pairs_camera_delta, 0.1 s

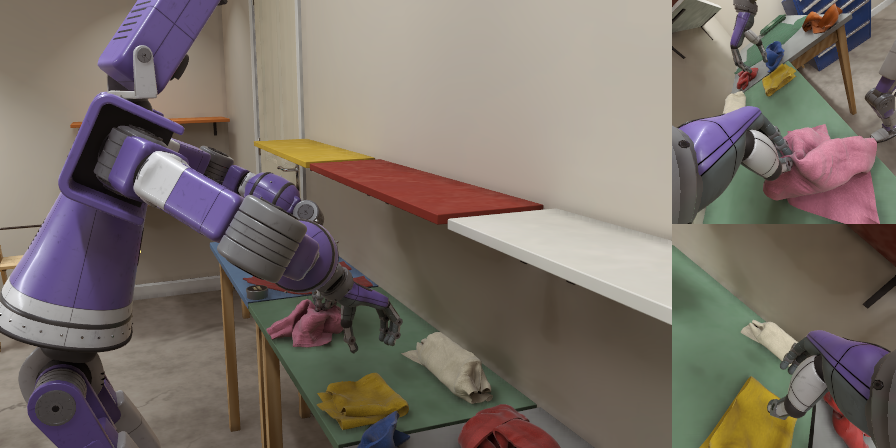R 64 224 1255, 11 96 26, 89 -22 41, 51, tips 16 14 124, 21 79 125, 4 80 125, -12 80 122. L -41 195 1580, 0 97 25, -39 -23 89, 0, tips 15 -41 122, 21 -55 125, 4 -55 124, -13 -51 121. Base. Camera 605, -2 -98 -22

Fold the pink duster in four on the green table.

R: position x=+0 y=+0 z=+0 grip=-1 thumb thumb_x=+0 thumb_y=+0 thumb_z=+0 index index_x=+0 index_y=-1 index_z=+0 | L: position x=-5 y=-9 z=-3 rotation rx=-0.5 ry=+0.5 rz=+0.0 grip=+1 thumb thumb_x=+1 thumb_y=-6 thumb_z=-2 index index_x=+0 index_y=+5 index_z=-2 middle middle_x=+0 middle_y=+1 middle_z=+0 ring ring_x=+0 ring_y=-1 ring_z=+0 | base forward=+0 left=+0 turn_left=+0.0
